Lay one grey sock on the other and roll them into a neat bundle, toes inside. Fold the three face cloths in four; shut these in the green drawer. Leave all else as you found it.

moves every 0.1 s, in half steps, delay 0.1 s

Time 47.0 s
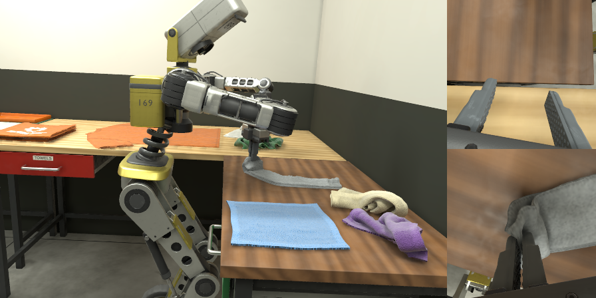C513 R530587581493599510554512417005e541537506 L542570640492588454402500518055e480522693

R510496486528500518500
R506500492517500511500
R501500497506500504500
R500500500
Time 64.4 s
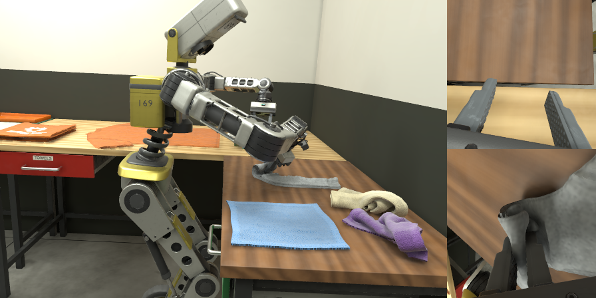C513 R541590565465577553542564435011e528546472 L542570640492588454402500518055e480522693

R502510495528500518500
R501510497519500512500
R500506500513500508513
R498498505
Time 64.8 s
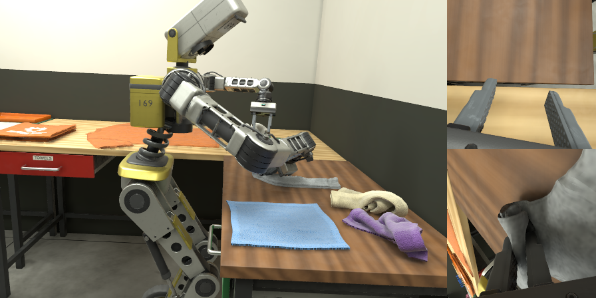C513 R541592564458562566534579448011e523553470 L542570640492588454402500518055e480522693

R498494505501500502512
R502496495
R509496484498500501503
R515494476497500499500
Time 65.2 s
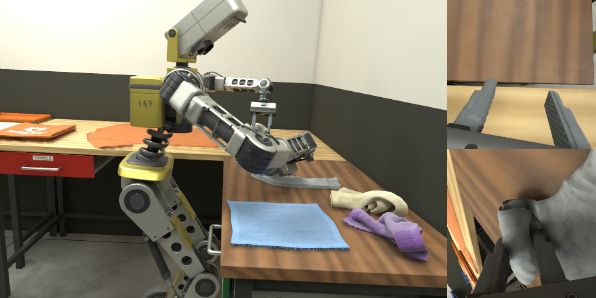C513 R542591564456560567533580450030e522554470 L542570640492588454402500518055e480522693

R518492472497500497500
R519488470492500494500
R518482472486500490506
R515476478478500486500
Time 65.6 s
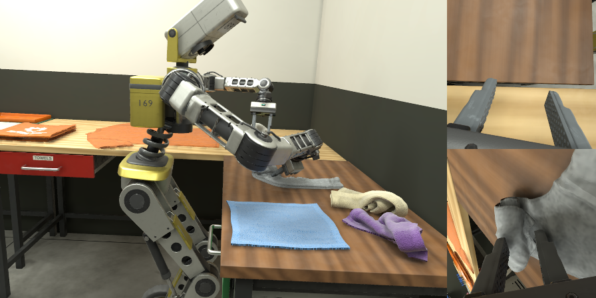C513 R546589558459564564535577446037e522551467 L542570640492588454402500518055e480522693

R511472483473500484508
R506466492472500482500
R501466497472500482500e524454508
R498480501481500490500
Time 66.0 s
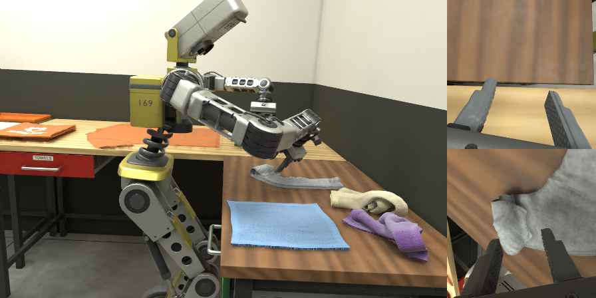C513 R548582555468580550544560433044e525543466 L542570640492588454402500518055e480522693

R501494502
R500500500
hold
hold
R494498508491500493506
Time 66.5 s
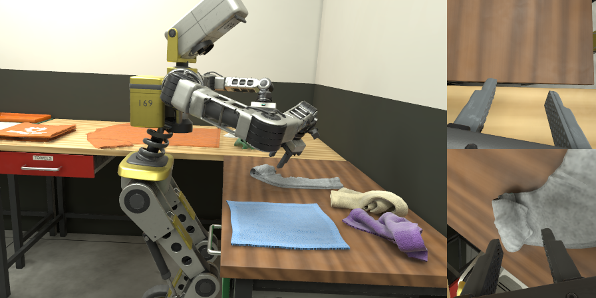C513 R547580555470584546545555429044e527539467 L542570640492588454402500518055e480522693

R490496519480500486512
R485494524475500483500
R486496522473500484506
R485504522471500483500
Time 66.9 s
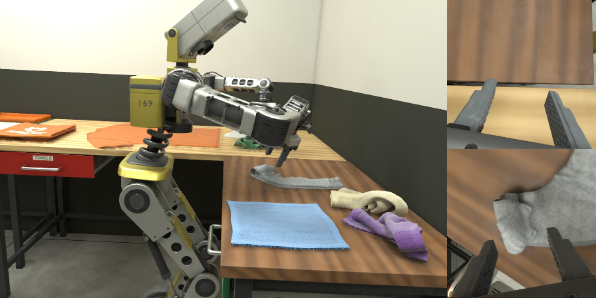C513 R545579558478591535549542424056e531536472 L542570640492588454402500518055e480522693

R483510525470500481506
R485512524470498481500
R487514524470500481500
R488530519470500481500
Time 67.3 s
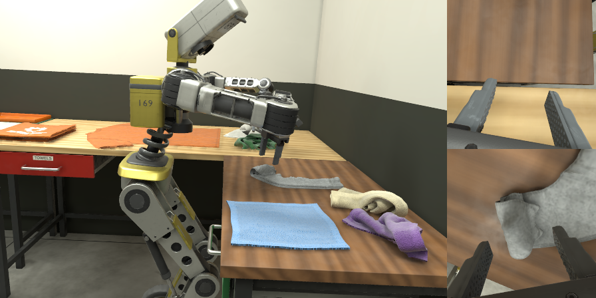C513 R542581563491599513554516417068e538531484 L542570640492588454402500518055e480522693

R490546514472500480500
R494552508481500488500
R499550503492500494500e501516521
R500540500e499512503
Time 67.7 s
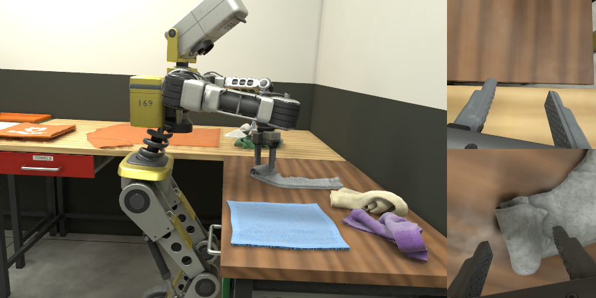C513 R540590567504600493554492416068e542532498 L542570640492588454402500518055e480522693

R499526498500500500489
R502512495
R506504492501500502487
R507500489503500503500
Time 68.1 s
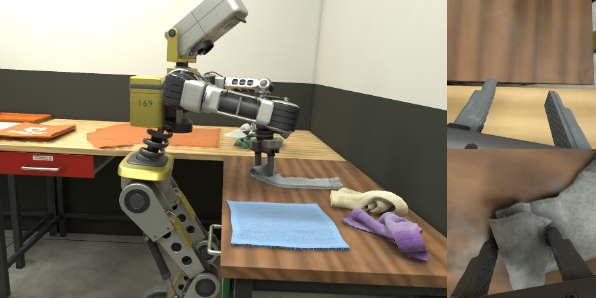C513 R540596566505600493554491416058e541534499 L542570640492588454402500518055e480522693

R507498491508500504490
R506496492510500505500
R506496492511500507490
R506498492511500507490
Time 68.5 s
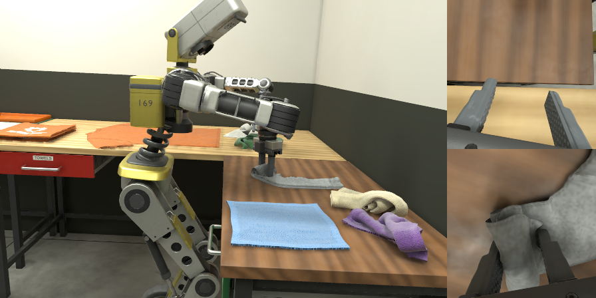C513 R542596564502600497554497416037e540534494 L542570640492588454402500518055e480522693

R506500492511500507493
R505500490512500509500
R506498492511500507490
R506500492508500506490
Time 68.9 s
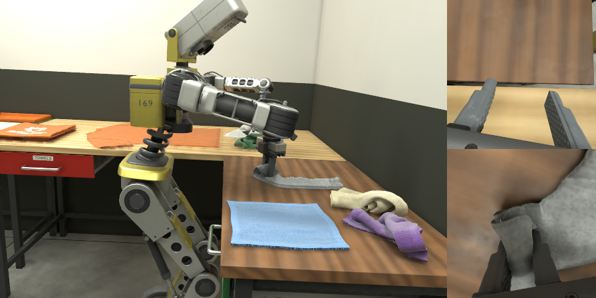C513 R543595562496600506554507416021e538535487 L542570640492588454402500518055e480522693

R504500492506500504500
hold
hold
hold
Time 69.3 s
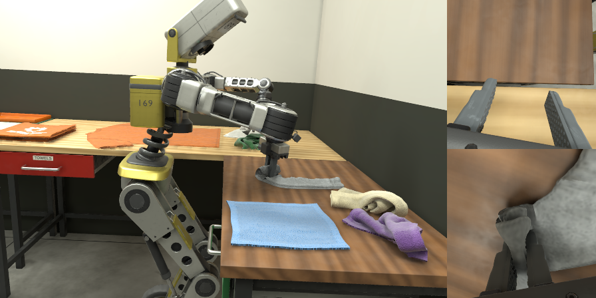C513 R544595561493599510554513416011e537536484 L542570640492588454402500518055e480522693

R500500500500500500503
R500498500
R500492500506500504500
R502482499513500508497
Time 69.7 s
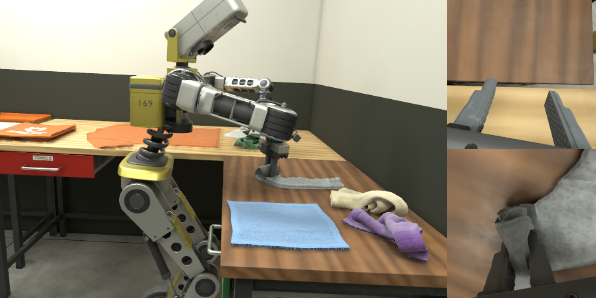C513 R544595561493599511554513417015e537536484 L542570640492588454402500518055e480522693

R502476499517498511500
R500472500519496512500
R501474497522494514500
R504476494522490514500
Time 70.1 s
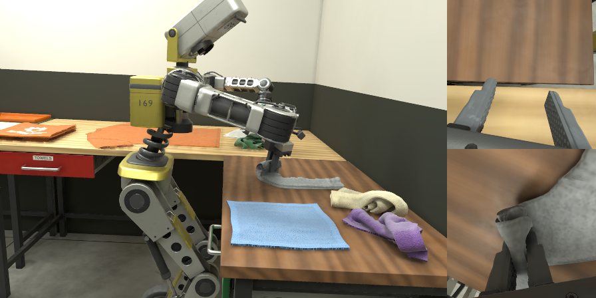C513 R544589561484596524553529421012e535536478 L542570640492588454402500518055e480522693

R506480492522486515500
R509484488521484518500
R511492488519482519500
R512498487519482519500
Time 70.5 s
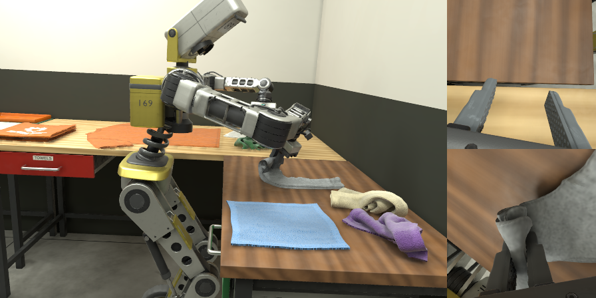C513 R545585558469588536557548433012e532538473 L542570640492588454402500518055e480522693

R512504487519482519500
R514508485519482519500
R511510488519482519500
R509514490517482519500
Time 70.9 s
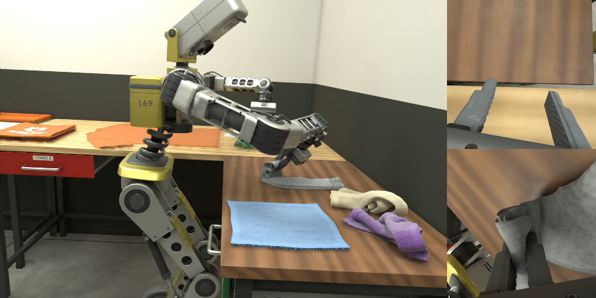C513 R548586555451576543556565449012e531542474 L542570640492588454402500518055e480522693

R507516491516484520500
R506518494515486518500
R503518497512488517500
R501514497509490514500
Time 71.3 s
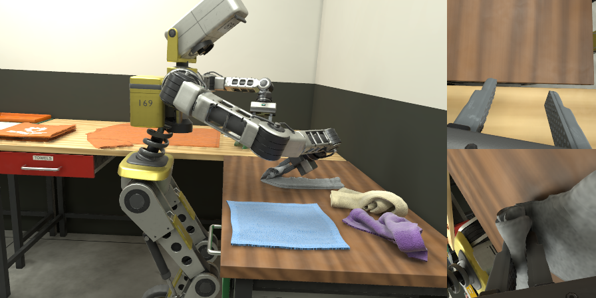C513 R550590554436562545551578464012e532547480 L542570640492588454402500518055e480522693

R501508497505494507500
hold
R500500500500500500500
hold
R500500500499502498500
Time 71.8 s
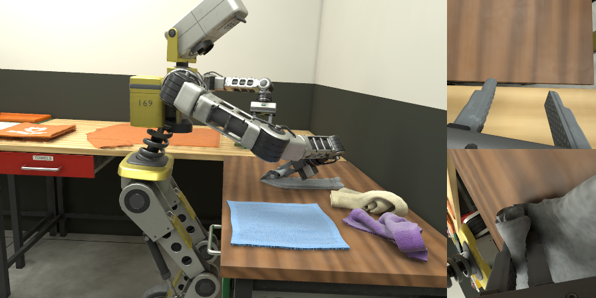C513 R550591553431557545548582469012e532549484 L542570640492588454402500518055e480522693

R499492503492506488500e499482479
R498482505484512480500
R494478506481514475500
R492480507481516475500
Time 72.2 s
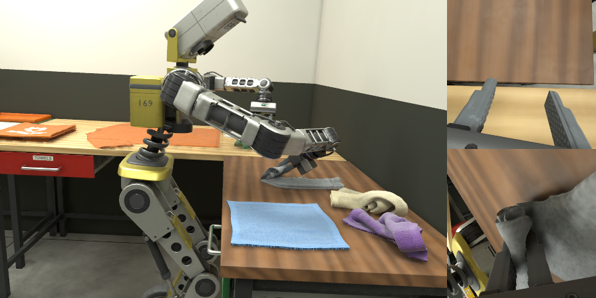C513 R550589554441568544554574460012e532546480 L542570640492588454402500518055e480522693

R489484510481518477500
R488490513480518479500
R489494512480518479500
R489498512480518479500
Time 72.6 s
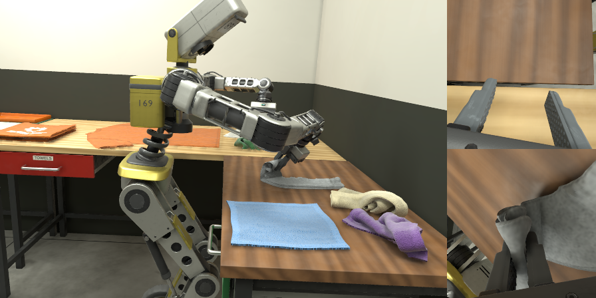C513 R547586557460583539559556442012e531541474 L542570640492588454402500518055e480522693

R489502512478518480500
R488504513476518481500
R490504514476516481500
R492506513476514481500
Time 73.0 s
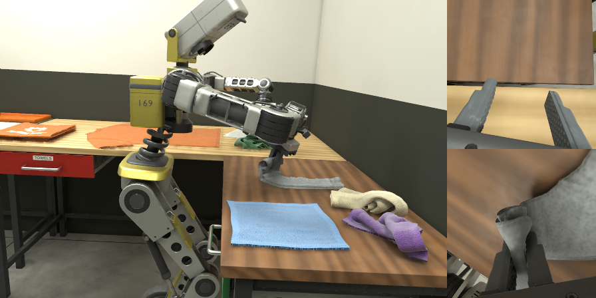C513 R545586559478593528557536426012e533536475 L542570640492588454402500518055e480522693

R493508511474512481500e522476539
R493510511472510482500e524472544
R493510511472506482500e524480555
R494510508472502480500
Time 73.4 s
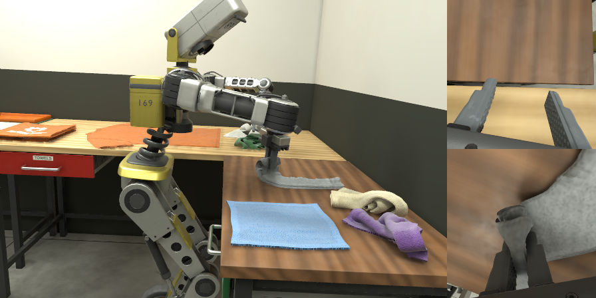C513 R543588562494599510554512417012e538531483 L542570640492588454402500518055e480522693

R494508508470500481500
R496508508470500481500
R496508506471500483500
R496508506471500483500
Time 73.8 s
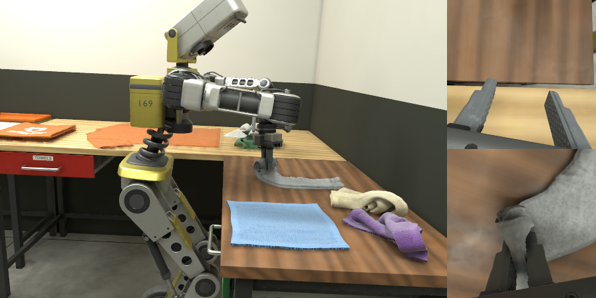C513 R542590564508599487554485417012e542528497 L542570640492588454402500518055e480522693

R496508506472500480500
R498508505472500480500
R497508503471500483500e498478573
R499506503473500484518e494468574
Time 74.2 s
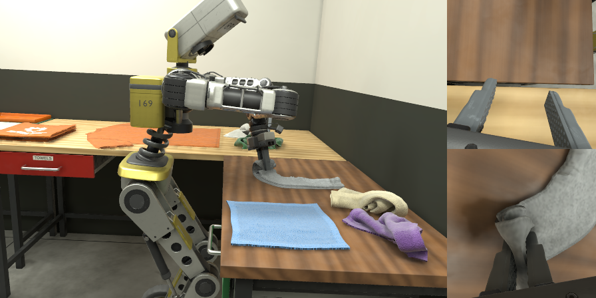C513 R541592565522591466550460423012e543526512 L542570640492588454402500518055e480522693

R503500497483500489500
R502494495494500496514e500478511
R496494506501500502500e499484509
R485494522503500503500
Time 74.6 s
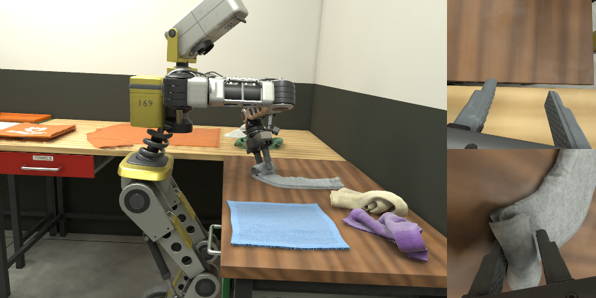C513 R542592564528586457547448428034e542521522 L543570640492588454402500518055e480522693

R478490533506500504500
R477484536508500506500
R480478533516500509500
R482472528521500512503
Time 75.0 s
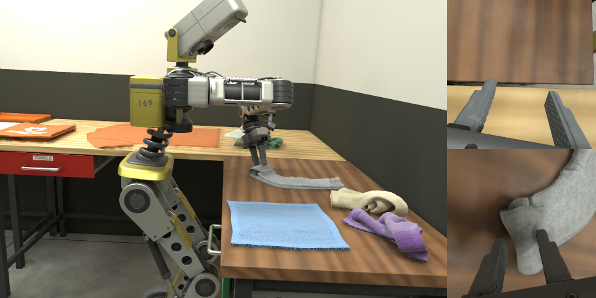C513 R537589571524589461549454426034e542520526 L542570640492588454402500518055e480522693

R489464517524500515500
R496458506528500518500
R506464492528500520500
R510474486528500518500
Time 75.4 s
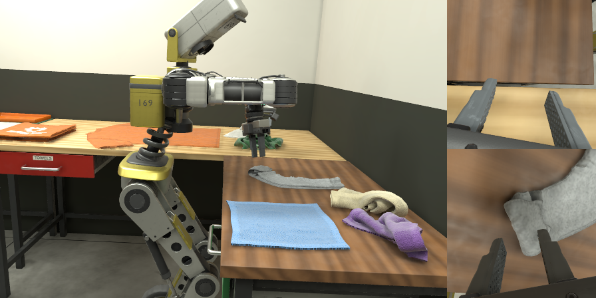C513 R535581574513597480553476419037e543518517 L542570640492588454402500518055e480522693

R507488489517500511500
hold
R500500500500500500500
hold
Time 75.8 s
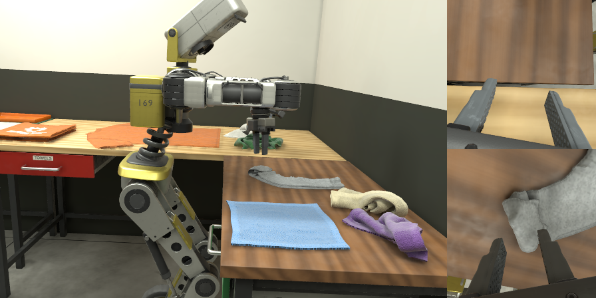C513 R536578572506599490554488417037e543519507 L542570640492588454402500518055e480522693

R501500497503500501500
R506504492513500508500
R509506484524500515500
R512508481528500520500
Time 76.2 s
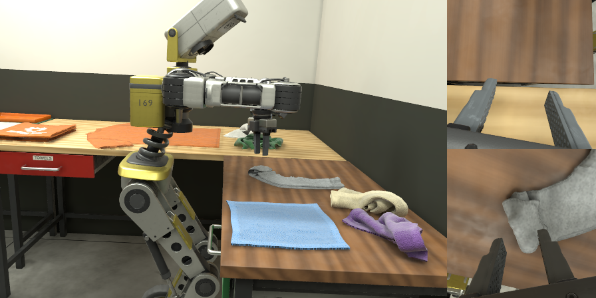C513 R537579571502600497554496416037e543520503 L542570640492588454402500518055e480522693

R510506481528500520500
R510506481530500519500
R510506481530500519500
R507510485530500519500
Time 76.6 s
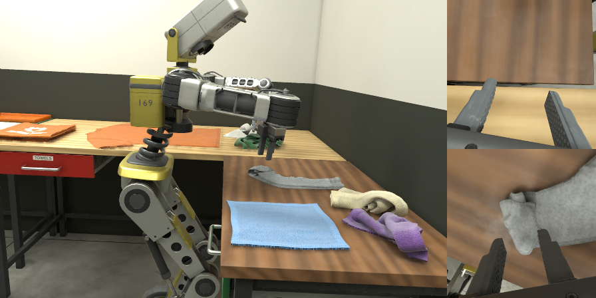C513 R539580567488597519553523418037e539528486 L542570640492588454402500518055e480522693

R507512489530500519500
R506514492528500520500e472532457
R506514492528500520500e475526464
R505512490530500519500e471532466
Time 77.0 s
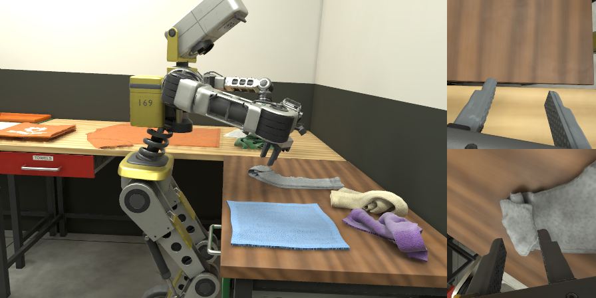C513 R541583564474588540548548426037e533535475 L542570640492588454402500518055e480522693

R504512492530500519500
R501518497529502517500
R496526508528502518500
R490524514522500514500
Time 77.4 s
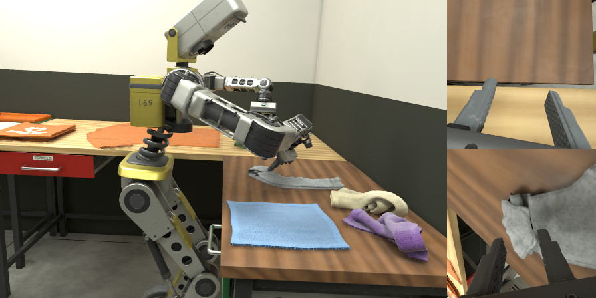C513 R541586563463572559539569439037e527543469 L542570640492588454402500518055e480522693

R488518519513498508500
R488512519
R489508517501500502500
R491504512
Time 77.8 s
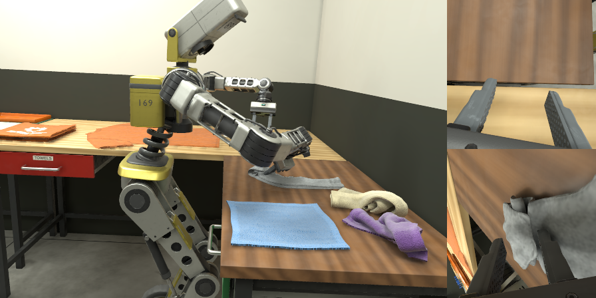C513 R539590567458564564535577446037e525549470 L542570640492588454402500518055e480522693

hold
hold
R500500500500500500488
hold
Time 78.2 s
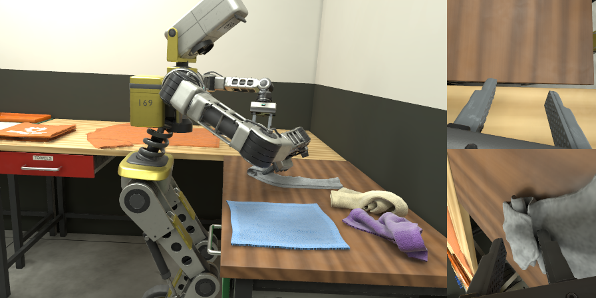C513 R538590568458564564535577446032e525550471 L542570640492588454402500518055e480522693

hold
hold
R500498500500500500489
hold
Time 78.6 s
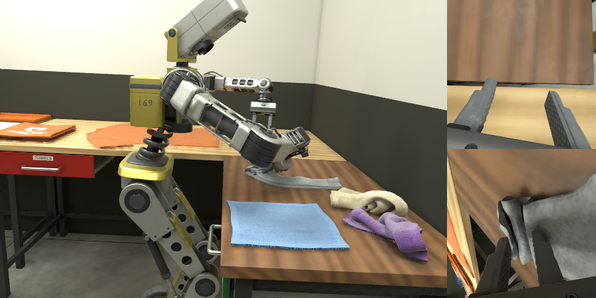C513 R538590568458564564535577446014e525550471 L542570640492588454402500518055e480522693

R500498500500500500486
hold
hold
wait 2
R495492510494500496500
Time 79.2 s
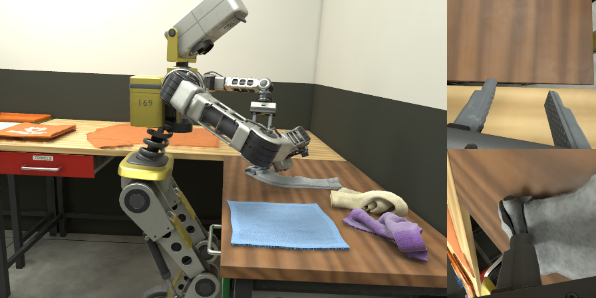C513 R538590568458564564535577446000e525550471 L542570640492588454402500518055e480522693

R490484520488500491500
R485486524483500489500
R485492524481500488500
R485498524480500486500
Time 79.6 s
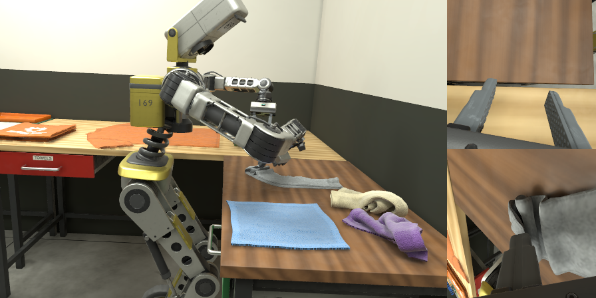C513 R536588572462571559539570440000e528547473 L542570640492588454402500518055e480522693

R483502525478500486500
R483504525478500485500e530472544
R485508524476500485500e530472549
R485514522476500485500e527474554
